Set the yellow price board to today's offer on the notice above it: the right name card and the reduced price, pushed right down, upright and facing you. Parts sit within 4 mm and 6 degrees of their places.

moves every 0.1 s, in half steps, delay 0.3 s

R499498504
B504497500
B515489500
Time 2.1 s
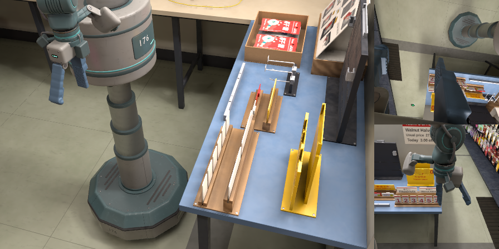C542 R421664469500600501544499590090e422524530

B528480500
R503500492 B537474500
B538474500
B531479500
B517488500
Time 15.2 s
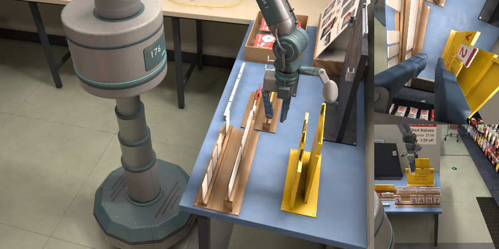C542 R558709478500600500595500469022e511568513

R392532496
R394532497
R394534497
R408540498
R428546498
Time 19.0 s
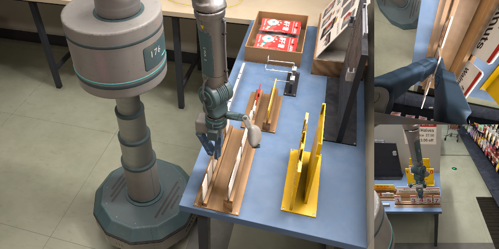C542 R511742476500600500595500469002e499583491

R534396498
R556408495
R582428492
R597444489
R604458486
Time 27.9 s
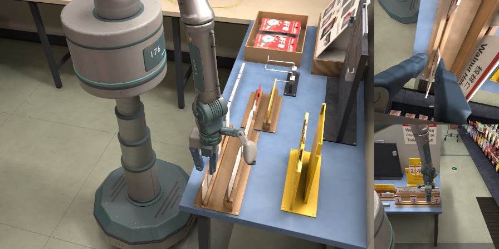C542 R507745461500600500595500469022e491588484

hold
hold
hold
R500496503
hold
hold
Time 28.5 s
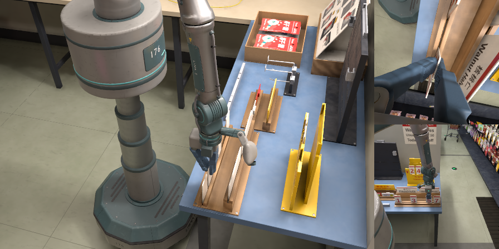C542 R507745461500600500595500469002e491588483

R500484503
R500466503
R499438502
R500412503
R502394504
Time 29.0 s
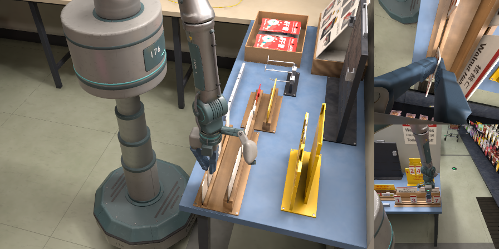C542 R507743461500600500595500469002e491587484

R512390501
R532396497
R556408493
R581428486
R595446485
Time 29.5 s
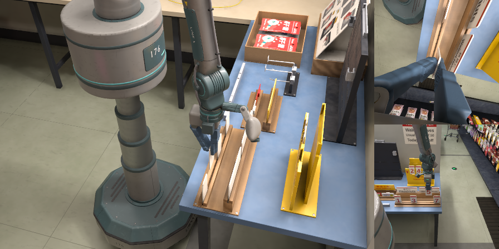C542 R509720461500600500595499469002e488568489

R603458484
R603462484
R605462482
R605462482
R605462482
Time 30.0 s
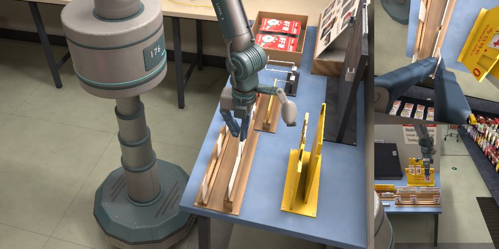C542 R532704457499600500595501469002e493561498

R603464484
R595470485
R584482486
R564500489
R546518493
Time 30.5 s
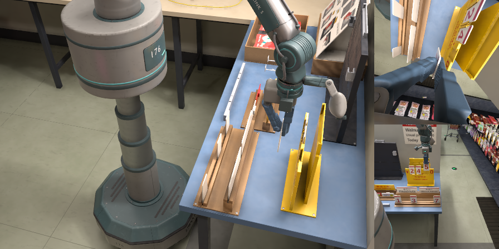C542 R559696451499600501595501469001e503569502

R525522497
R510516500
R502506501
R498500503498500499500
hold
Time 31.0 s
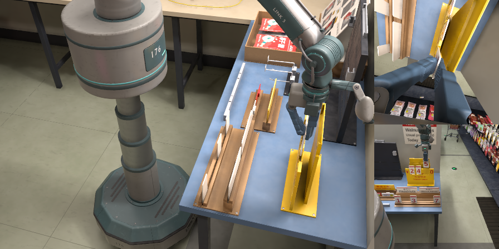C542 R572698449500600501595500469001e509582502

hold
hold
R500502503
R502508501
R500514500
R499518502
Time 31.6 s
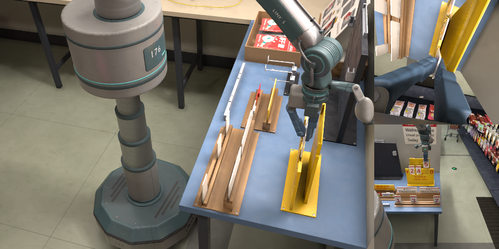C542 R572699449500600500595500469001e510583502

R498524503
R499530504
R499540502
R499546502
R499542502
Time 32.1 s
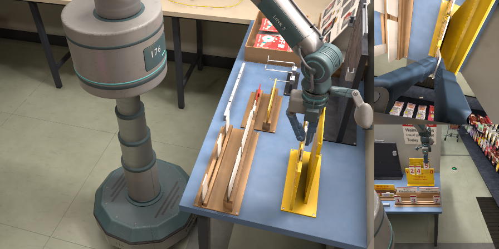C542 R572703448500600500595500469002e510586501

R500536503
R500524503
R500514503
R500506503
hold
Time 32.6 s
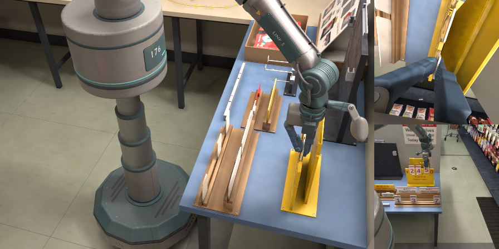C542 R572714448500600500595500469002e512595500

hold
R499498502
hold
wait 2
R498496503
hold
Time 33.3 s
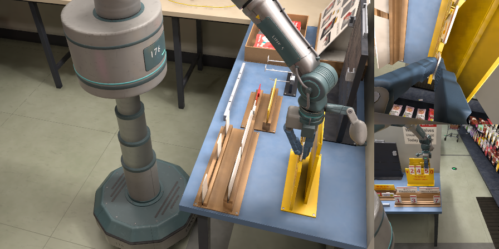C542 R572717448500600500595500469002e512597500

hold
hold
R498496503500500500516
hold
hold
hold
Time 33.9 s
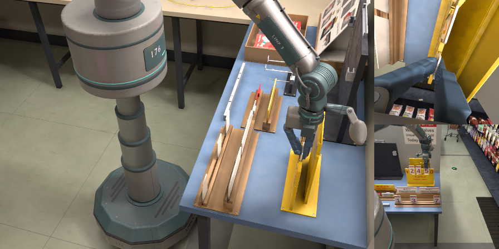C542 R572717448500600500595500469002e512597500

R500494503
R500486503
R503472502
R502444504
R492428504
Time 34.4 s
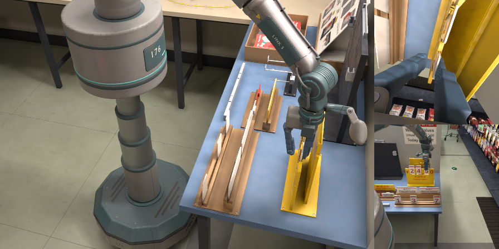C542 R572716448500600500595500469022e512597500

R456448509
R419488514
R399520516
R398532518
R398536518
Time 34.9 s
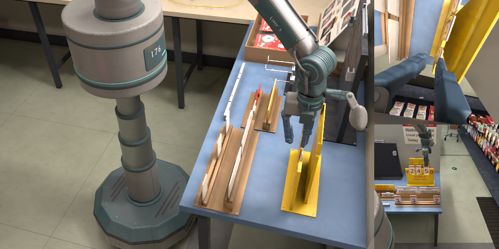C542 R567705449501600500595499469022e509585501

R398536518
R401538517
R407542517
R425546513
R447548510
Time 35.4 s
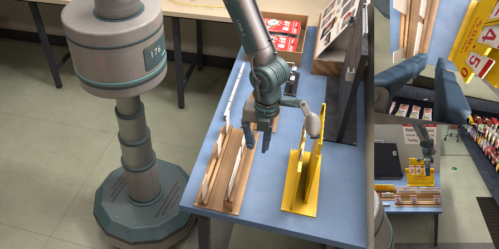C542 R541714453501600500595499469022e501573497

R471538508
R489524504
R498510503
hold
hold
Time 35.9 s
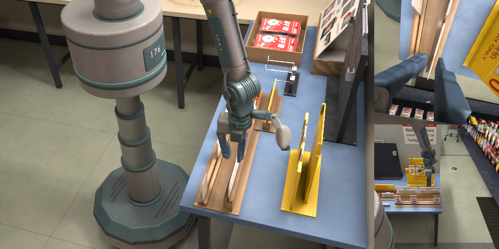C542 R527725455501600500595500469022e496576492

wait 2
R499506502
R499516502
R498530503
R498538503
R498544503
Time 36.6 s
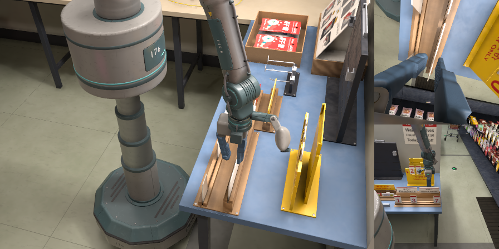C542 R527727455500600500595500469022e497578491

R496542502
R495532504
R495518504
R498506503
hold
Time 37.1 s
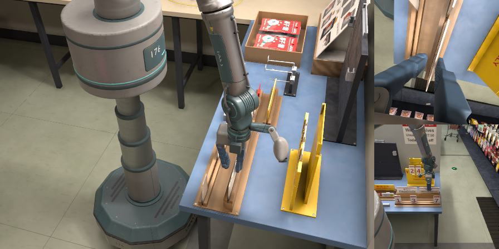C542 R526737455500600500595500469022e498587489

hold
R499496502500500500478
hold
hold
hold
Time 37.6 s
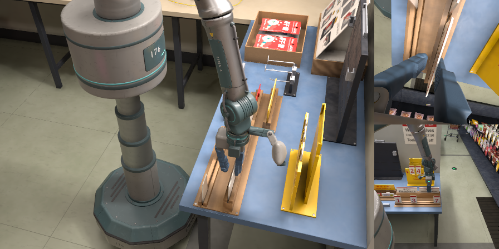C542 R526740455500600500595500469022e498589488

hold
hold
R500484503
R499468504
R499440504
R500416503
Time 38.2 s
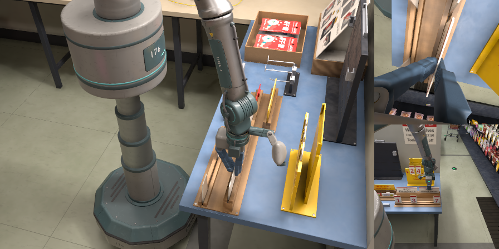C542 R526740455500600500595500469002e498589488

R508398503
R521394506
R541400506
R560408508
R575422510
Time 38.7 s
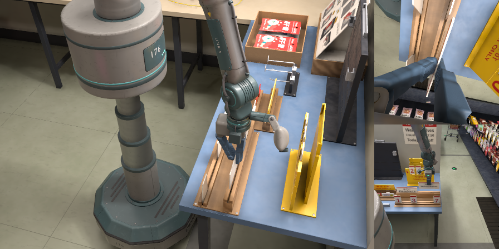C542 R526724455501600500595499469002e496575492

R587432511
R593438511
R593440511
R593440511
R593440511
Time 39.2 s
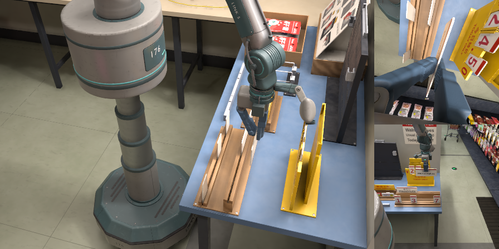C542 R540704456500600500595500469002e499564501

R593440511
R590444511498500499500
R585452510
R577464508
R559488505
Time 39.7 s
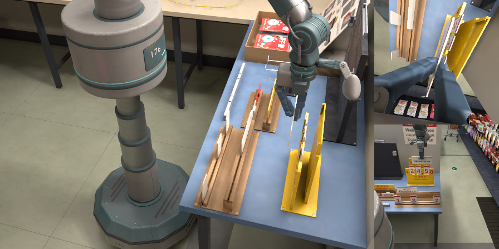C542 R567688459500600500595500469001e506566508

R543510503
R523518503
R509514502
R500506503
R499500502
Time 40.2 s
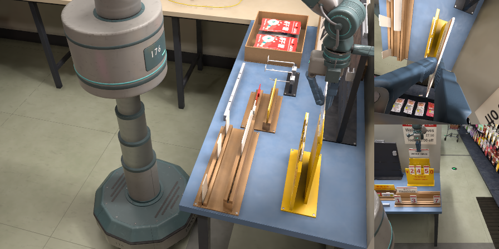C542 R585682460500600500595500469001e514577510

hold
hold
hold
hold
hold
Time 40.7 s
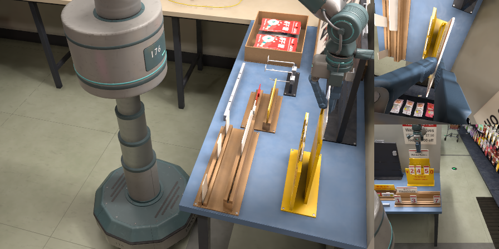C542 R587684460500600500595500469001e515580510

R495496504
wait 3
R496498505
R495502506
R496508505
R498514503
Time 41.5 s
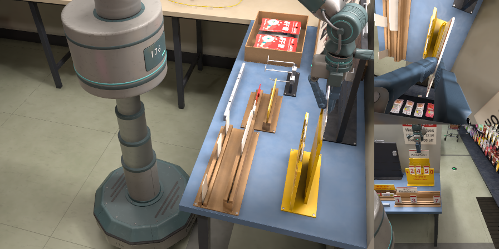C542 R587684460500600500595500469001e515579510

R498524503
R498530503
R498538503
R498536503
R498526503
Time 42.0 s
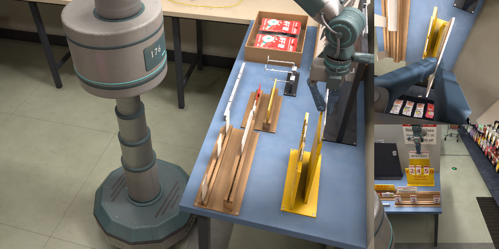C542 R587688460500600500595500469001e515581510

R498516503
hold
R498500503
hold
hold
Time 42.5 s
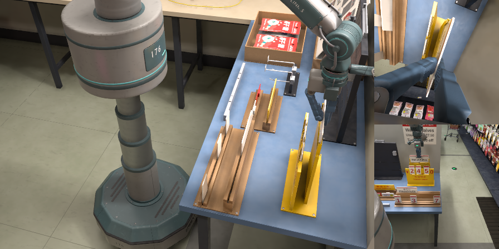C542 R586696460500600500595500469001e516586509

R498498503500500500516
hold
hold
hold
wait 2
R498490503
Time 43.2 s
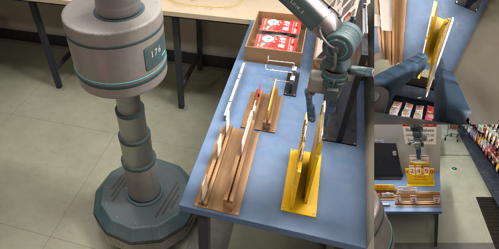C542 R586697460500600500595500469022e516586509

R499480502
R499458502500500500505
R499436502
R487420507498500499511
R463422515
R437434523500500500505
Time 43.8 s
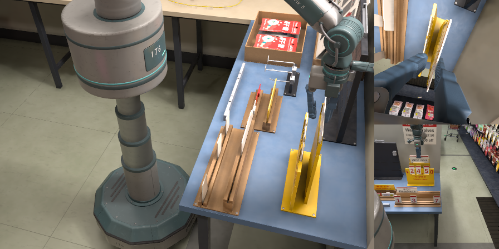C542 R587691460500600500595500469022e516584509

R417458529
R414476530502500501503
R422484526
R441488521
R462490516
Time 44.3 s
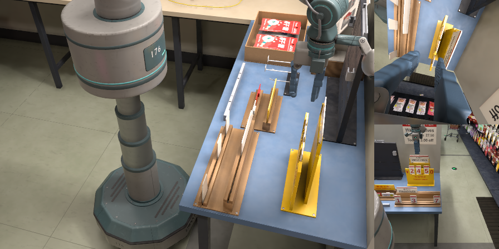C542 R573676465501600499595499469041e508562513

R480494510
hold
hold
hold
R498496503
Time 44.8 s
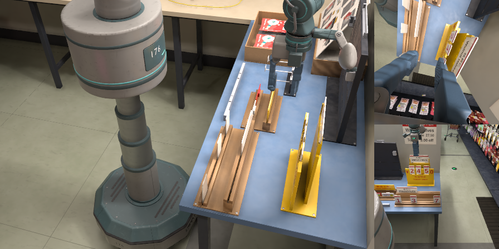C542 R563674468501600500595499469041e501551515

hold
hold
hold
hold
hold
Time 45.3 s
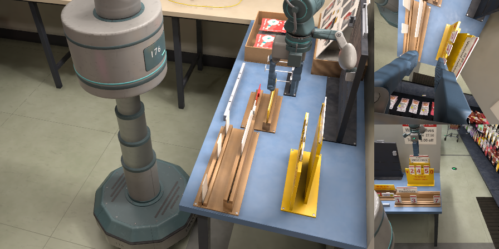C542 R562674468500600500595500469041e501551515

hold
hold
hold
hold
hold
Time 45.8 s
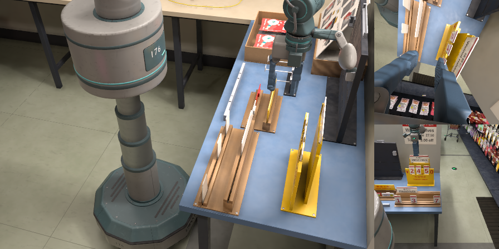C542 R562674468500600500595500469041e501551515

done
